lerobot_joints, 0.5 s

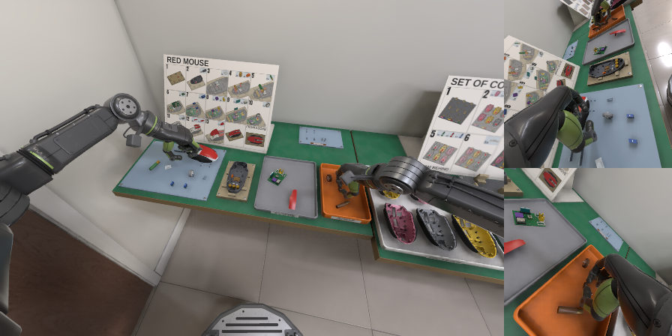R joints 54 69 -70 116 46 -56 52, 472 -281 7, -1 5 -100, 100 7 0, 2, tips 18 34 106, 19 57 108, 7 44 64, -10 42 57, -21 41 52. L joints 73 46 -72 75 104 -65 -50, 561 214 59, 1 0 -100, -33 94 0, 7, tips 17 -31 107, 18 -63 108, 6 -43 74, -10 -40 66, -21 -39 59. Torso joints 381. Base. Head 0 48. Camera 102 -1 523, 67 0 -74, 0 -100 0
{"right_j1.pos": 54.2, "right_j2.pos": 68.8, "right_j3.pos": -69.7, "right_j4.pos": 115.8, "right_j5.pos": 46.5, "right_j6.pos": -55.5, "right_j7.pos": 52.2, "right_grip.pos": 2, "right_thumb_x.pos": 17.8, "right_thumb_y.pos": 33.9, "right_thumb_z.pos": 106.4, "right_index_x.pos": 19.0, "right_index_y.pos": 56.7, "right_index_z.pos": 108.1, "right_middle_x.pos": 6.7, "right_middle_y.pos": 44.4, "right_middle_z.pos": 64.4, "right_ring_x.pos": -9.8, "right_ring_y.pos": 42.4, "right_ring_z.pos": 57.3, "right_little_x.pos": -21.5, "right_little_y.pos": 40.8, "right_little_z.pos": 52.4, "left_j1.pos": 72.8, "left_j2.pos": 45.7, "left_j3.pos": -72.2, "left_j4.pos": 74.5, "left_j5.pos": 104.3, "left_j6.pos": -65.5, "left_j7.pos": -49.7, "left_grip.pos": 8, "left_thumb_x.pos": 17.3, "left_thumb_y.pos": -30.8, "left_thumb_z.pos": 106.7, "left_index_x.pos": 18.0, "left_index_y.pos": -62.8, "left_index_z.pos": 107.7, "left_middle_x.pos": 6.3, "left_middle_y.pos": -43.2, "left_middle_z.pos": 73.8, "left_ring_x.pos": -10.4, "left_ring_y.pos": -40.3, "left_ring_z.pos": 65.9, "left_little_x.pos": -21.5, "left_little_y.pos": -39.2, "left_little_z.pos": 59.4, "t1.pos": 380.5, "forward.pos": 0.0, "left.pos": 0.0, "turn_left.pos": 0.0, "pan.pos": -0.1, "tilt.pos": 47.9}

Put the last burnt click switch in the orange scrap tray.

{"right_j1.pos": 54.1, "right_j2.pos": 68.5, "right_j3.pos": -69.7, "right_j4.pos": 115.7, "right_j5.pos": 46.1, "right_j6.pos": -55.6, "right_j7.pos": 52.5, "right_grip.pos": 0, "right_thumb_x.pos": 18.3, "right_thumb_y.pos": 37.7, "right_thumb_z.pos": 104.8, "right_index_x.pos": 19.5, "right_index_y.pos": 52.9, "right_index_z.pos": 106.3, "right_middle_x.pos": 6.7, "right_middle_y.pos": 43.9, "right_middle_z.pos": 65.0, "right_ring_x.pos": -9.9, "right_ring_y.pos": 42.6, "right_ring_z.pos": 57.1, "right_little_x.pos": -21.1, "right_little_y.pos": 40.8, "right_little_z.pos": 52.4, "left_j1.pos": 72.8, "left_j2.pos": 45.7, "left_j3.pos": -72.2, "left_j4.pos": 74.5, "left_j5.pos": 104.3, "left_j6.pos": -65.5, "left_j7.pos": -49.7, "left_grip.pos": 8, "left_thumb_x.pos": 17.3, "left_thumb_y.pos": -30.4, "left_thumb_z.pos": 105.9, "left_index_x.pos": 18.0, "left_index_y.pos": -62.7, "left_index_z.pos": 108.2, "left_middle_x.pos": 6.3, "left_middle_y.pos": -43.3, "left_middle_z.pos": 74.0, "left_ring_x.pos": -10.5, "left_ring_y.pos": -40.4, "left_ring_z.pos": 65.8, "left_little_x.pos": -21.2, "left_little_y.pos": -39.2, "left_little_z.pos": 59.5, "t1.pos": 380.5, "forward.pos": -0.1, "left.pos": 0.1, "turn_left.pos": 0.0, "pan.pos": -0.3, "tilt.pos": 47.8}
